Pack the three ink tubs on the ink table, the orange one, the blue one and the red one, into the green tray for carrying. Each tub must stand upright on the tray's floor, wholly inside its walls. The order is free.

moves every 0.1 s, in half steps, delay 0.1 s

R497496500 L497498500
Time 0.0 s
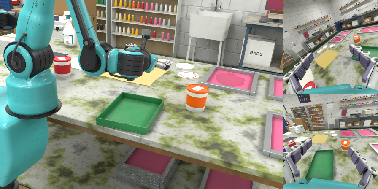C524 R514575502526517595591530470116e447487459 L412570599591511539537517409116e343486525

R500500503498498501500 L495502504497500502500
R506504511496498505500 L491508514494498505500
R516510521490494510500 L486520528487496510500
R526516533485492517500 L481532545481494515500
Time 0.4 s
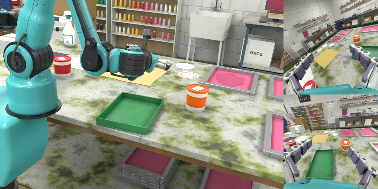C524 R515576504524520595590532471116e447487459 L411572601591514540538515409116e343486525

R535524546479490521500 L475544559473492521500
R544532557474488525500 L469552572468490524500
R550536565468488524500 L467556576465488527500
R554538570465490524500 L466558577464486528500
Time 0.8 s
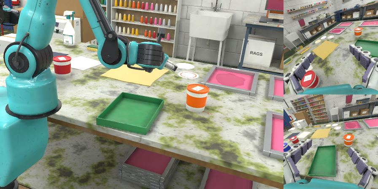C524 R523582513513536592587540472116e449488463 L407581612586533540541504409116e342486527

R555540571463494521500 L466558574465484530500
R556542573462496519500 L468558573465484530500
R558544572459498516500 L468556570466482531500
R560546572457500513500 L470556569468480530500
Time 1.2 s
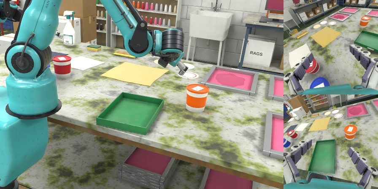C524 R533590526503557582583544466116e454490469 L402592625575555537549492413116e343488532

R562548574457502510500 L468558570469478532500
R563550575456506506500 L466564574472476532500
R562552578457508500500 L466568577474474532500
R565556581459508496500 L465570580477474533500
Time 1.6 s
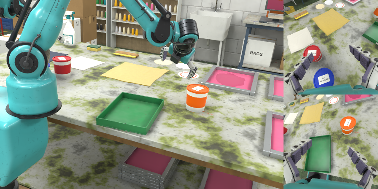C524 R544599539501576565580538454116e462494478 L397603638558574535562488423116e345492541

R569558583462508494500 L464570578479472531500
R572560584464508490500 L466570577482470532500
R569562583466510486500 L468566570484470532500
R568564582467512483500 L472560562488472530500
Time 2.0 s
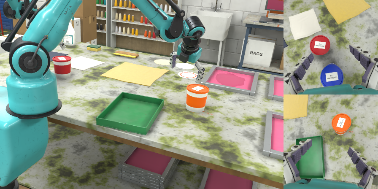C524 R557610554507588546579524444116e470502489 L391616652537587533576492436116e349499553

R564560577471512482500 L475548549491476524500
R558556569475512481500 L481536537496480518500
R547544555481510482500 L487520523499488511500
R533532540487508483500
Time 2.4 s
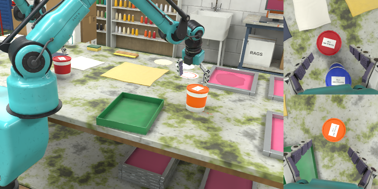C524 R566620565517593532577508437116e476510498 L388623659523592533584499445116e352504558

R521518524
R509508511497502492500
hold
L499498498
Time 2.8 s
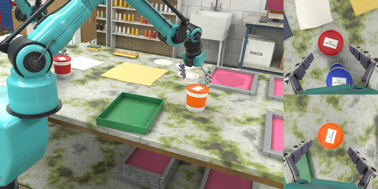C524 R570624570523593527576500434116e478515504 L388624660521592533584500446116e353505559

hold
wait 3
R496494498 L496496498
R495492496 L496494498
hold
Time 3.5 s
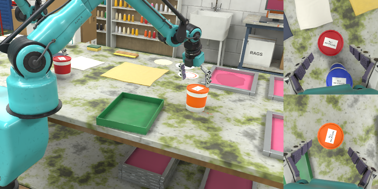C524 R570624570524593527576500434116e478515504 L388624660521592533584500446116e353505559

R496492498
hold
hold
hold
L501506504
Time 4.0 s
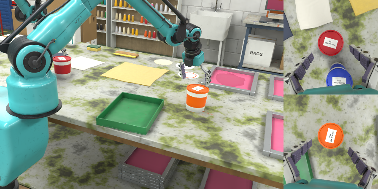C524 R570623570524593527576500434116e477514504 L388623660521592533584500446116e353505559

L506516511
L512528519500498500500
L514538525
L515540526
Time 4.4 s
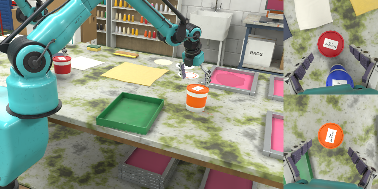C524 R570623570524593527576500434116e477514504 L389627662521592533585500447116e355509563

R499496498 L514538522
L512532519
L508526514
L504514509
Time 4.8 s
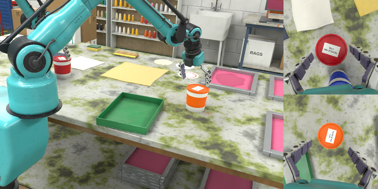C524 R570623570524593527576500434116e477514504 L392634666521592533585500447116e357514568

hold
hold
L496498498500500500460
L496498498500500500460
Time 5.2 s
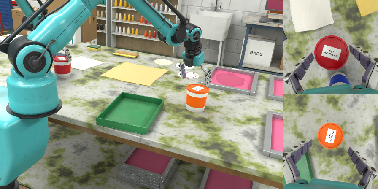C524 R570623570524593527576500434116e477514504 L393635667521592533585500447116e357515569

L497498500500500500460
L497496500500500500460
L497496500501500502490
L497482500501500502490
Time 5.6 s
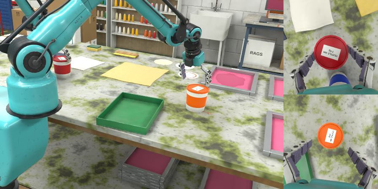C524 R570623569524593527576500434116e477514504 L393635667521592533585500447104e357515569

L497464500500500500490
L497438500500500500500
L498420497
L496416495
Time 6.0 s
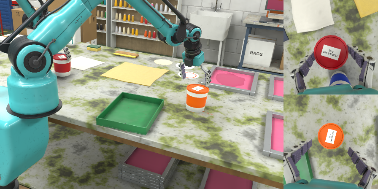C524 R570623570524593527576500434116e477514503 L393630667520592533585500447103e356511565

L496430495
L498454497
hold
hold
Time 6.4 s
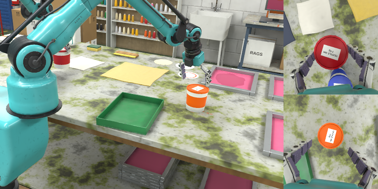C524 R570623570524593527576500434116e477514503 L392620667520592533585500447103e355507561

hold
hold
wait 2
R501504504 L509492488500502500500
R506514511 L522492476500504500500
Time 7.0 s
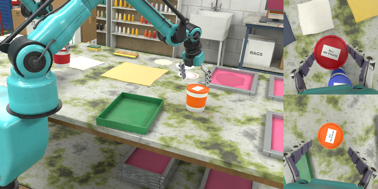C524 R570623570524593527576500434116e477514503 L393620667521592533585500447103e355507561

R513528520 L541490458500508500500
R519536525 L556490445502512499500
R521538527 L575490430502516499500
R518536524 L588492420500520500500
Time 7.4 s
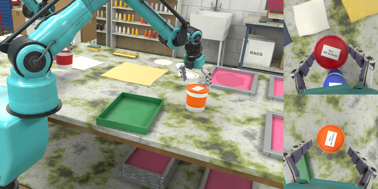C524 R573629574523593527576500434116e481521507 L400620660522592532582500442103e358505558

R515532519500500500500 L594490413500522500500
R511526514500500500460 L596490411499522498500
R504514509500500500460 L595490410499522498500
R500504503500500500460 L596490411499524498500
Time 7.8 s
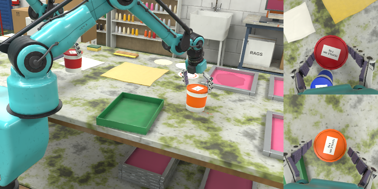C524 R576635577523594527576500435110e484527509 L417620646526592529574501433103e364502552

R499500498500500500460 L595490410500524500500
R499500498500500500490 L596490411500524500500
R499500498500500500490 L597492410499524498500
R499500498500500500490 L599492412499524498500
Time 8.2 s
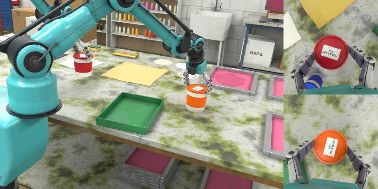C524 R576635577523594527576501435104e484527509 L434619631529592525564501423103e369501546

L597492410499524498500
R499498498 L596490411499524498500
R499484498 L596490411499524498500
R499466498 L596490411500524497500
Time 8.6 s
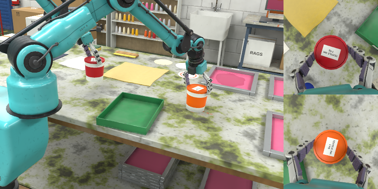C524 R576635577523594527576501435104e484527509 L451619615533592520552500415103e375501541

R497438500 L596490411502524499500
R493416498 L592488409502524499500
R491410495500500497500 L591486408499524498500
R494424495 L592488409499522498500
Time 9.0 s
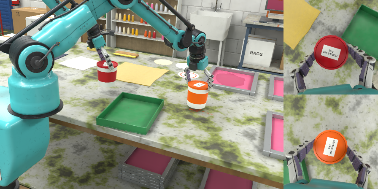C524 R576627578522594527576501435104e481521508 L469619601535592516539501408103e382502537

R496452498 L596490411499522498500
R497474500 L595490414500522497500
L585490420500520497500
L574490428499518498500
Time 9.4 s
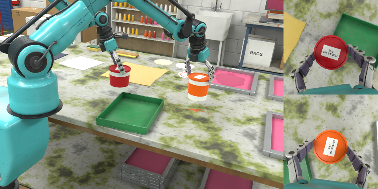C524 R576620578523594527576500435104e480519507 L486619586537592511527500404103e389505533

L555488443500514500500
L537488459500510500500
L519490475
hold
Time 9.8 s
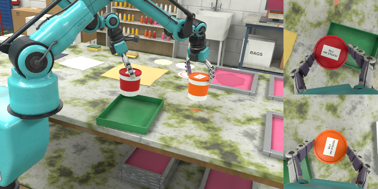C524 R576620577523593527576500435104e479519507 L496619577538592508520500402103e392507531

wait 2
L494490499
hold
L494490499
R495488496 L492488499
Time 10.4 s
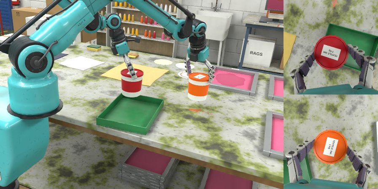C524 R576620578523594527576500435104e479519507 L497619576538592507519500402103e393507530

hold
hold
L496490498
hold
hold
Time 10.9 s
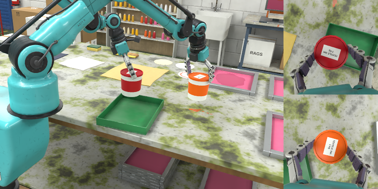C524 R576620577523594527576500435104e479519507 L497619576538592507519500402103e392507530

hold
hold
L493502498
L493514498
L494534499500500497500
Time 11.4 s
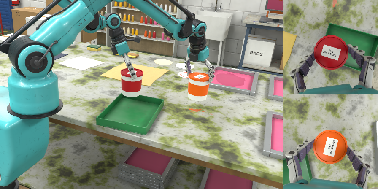C524 R576620577523594527576500435104e479519507 L497620576538592507519500402103e393508531

L494546499
L494548499
L493542498
L493534498
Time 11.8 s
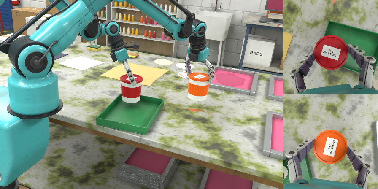C524 R576620577523594527576500435104e479519507 L496629576539592508519500402103e397512533

L495524496
L496512498
L496508498500500500512
L496502498
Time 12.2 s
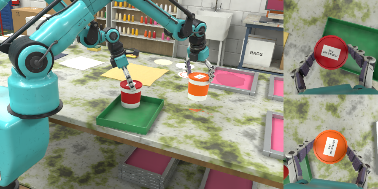C524 R576620577523594527576500435104e479519507 L497634576539592508519500402104e399515534

hold
hold
hold
hold
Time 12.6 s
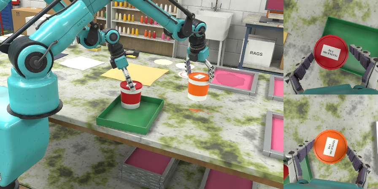C524 R576620577523593527576500435104e479519507 L496635576539592507519500402116e399515534

L496492498
L492480499
L485464497
L467446500500498500500
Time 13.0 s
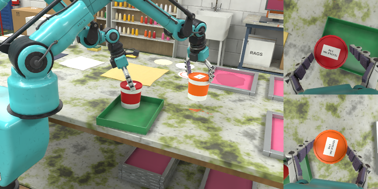C524 R576620577523594527576500435104e479519507 L496633576539592507519500402116e398513533

R493488498 L446432506500496500500
R488486494 L419432519500492500500
R478484491500498500500 L395440530500488500500
R467482487500496500500 L378456541500484500500
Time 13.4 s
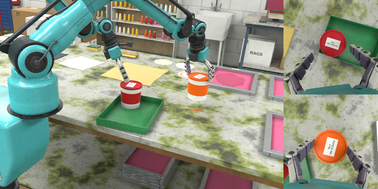C524 R575620577523593527576500435104e479518507 L486623578538592509522500402116e391506532

R458480482500494500500 L372466543500482503500
R446478476500492500500 L370474547500480503500
R437476473500490500500 L370478547500478503500
R426474469500488500500 L367482547500478503500
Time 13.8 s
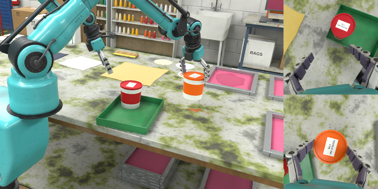C524 R567618574522593528579500438104e474511504 L462617587536592513534500406116e375496531

R419470466500486500500 L367486547500478503500
R415470465498486501500 L367488547500476503500
R415470465498486501500 L368490548500474503500
R415470465498486501500 L368492548500474503500
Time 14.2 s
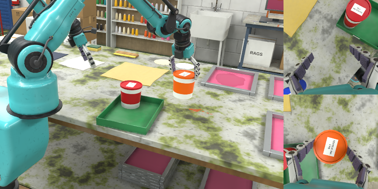C524 R555615569520594529583500444104e468505500 L443616594534593517545500411116e367492530

R415470465501486502500 L368496548500472503500
R415470465501484502500 L367500549500472503500
R413470466500484500500 L367502549500470503500
R415470465500486500500 L367504549500470503500
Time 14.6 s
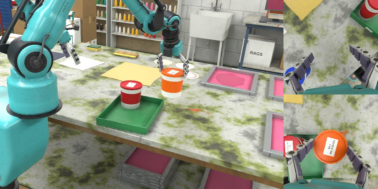C524 R539611562517594531588500453104e457495493 L417616604530593522561499420116e357489530

R415472465500486500500 L368506548500470503500
R414472463500486500500 L368510548500468503500
R414472463500484500500 L368514548500468503500
R419472466500486500500 L368518548500468503500
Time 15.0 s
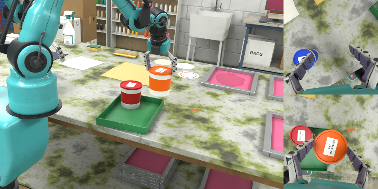C524 R525607556514593533592500461104e447489487 L395618613525593526574499433116e351489532

R426474469501486502500 L370520547500468503500
R437476473501488502500 L379522543500470503500
R446480476500490500500 L392520540500474503500
R458482482500492500500 L415516530500480503500
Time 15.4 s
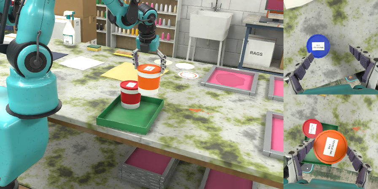C524 R514604552512593534594500467104e441486482 L377621619520594529584499445116e347490536

R467484487 L439512522500486503500
L464506512
R491490494 L484502505501496502500
hold
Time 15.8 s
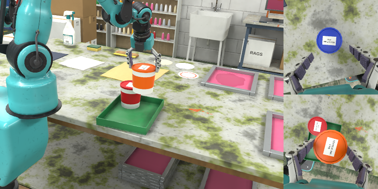C524 R509603551511593534595500469104e436485479 L367624623517594530588500452116e345491540

hold
hold
hold
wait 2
R499492498 L499498498
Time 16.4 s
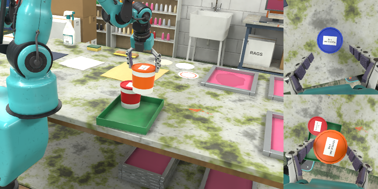C524 R510603551510593534595500469104e436485479 L367624623517594531588500452116e345491541

hold
hold
R498492497 L499498498
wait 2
R498506497 L500502503
R498524497 L502506506
R498548497502498499500 L505512514
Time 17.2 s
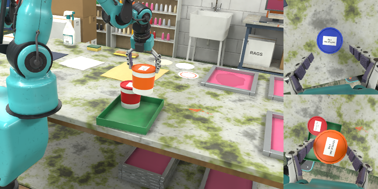C524 R509606550511593534595500469104e438485481 L367625624517594531588500452116e345492542

R498568497 L509518518
R498586497 L511524521
R498594497 L511526524498498501500
R498586497 L510526523
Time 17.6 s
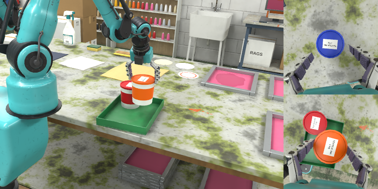C524 R510621551511593535595500470104e449490489 L369629628516594530588500452116e347495547

R496572495 L507524520
R496552495 L507522515
R496534495 L505520514
R496518495 L504518512
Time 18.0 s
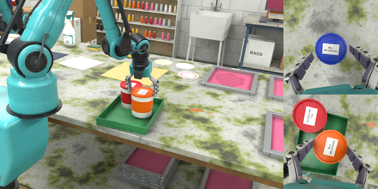C524 R510633550511593535595500470104e459497496 L371633631516594530588500453116e348499553

L504514509
R498498497 L501508504
R496498498499500498500
hold
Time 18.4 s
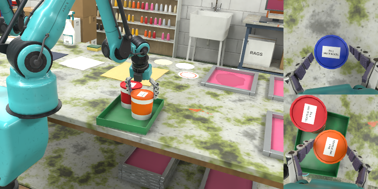C524 R510634550511593535595500470104e460497496 L372636632516594530588500453116e349500555

R497504500499500498512 L499498498500500500460
L499496498500500500460
L500496500500500500460
L498498501500500500460
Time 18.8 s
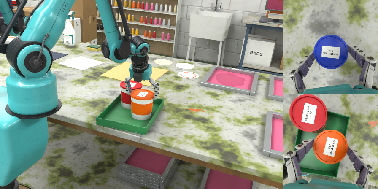C524 R509635550511593535595500470113e460498497 L372636632516594530588500453105e349501555

R498494497 L498496501500500500490
R498482494 L497482500500500500490
R496468488 L497466500500500500490
R497448477500502500500 L499438498
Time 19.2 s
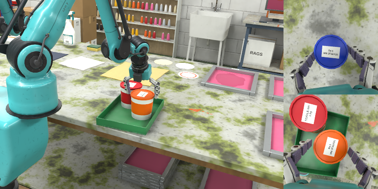C524 R509633550511593534595500470116e458497496 L372634633516594529588500453104e349500554

R501434459500504500500 L499420496
R510428434502510499500 L498416494
R520432411502516499500 L498430494
R529442397500522500500 L498454497
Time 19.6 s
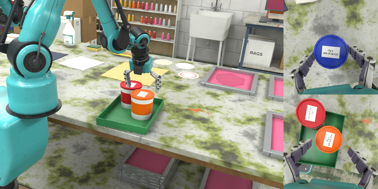C524 R511622541513593534594500466116e449489485 L371622632516594529588500453104e347493544

R536450389500524500500
R540456384500526500500
R541460383499528498500
R540460381499530498500
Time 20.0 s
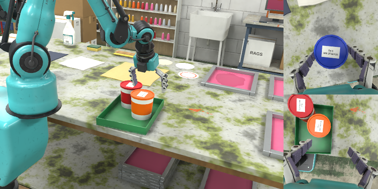C524 R516615524516593533589500454116e443486478 L371620633516594529588500453104e346493543

R540462384499530498500
R536466392499526498500
R534470406499522498500
R527476427499518498500
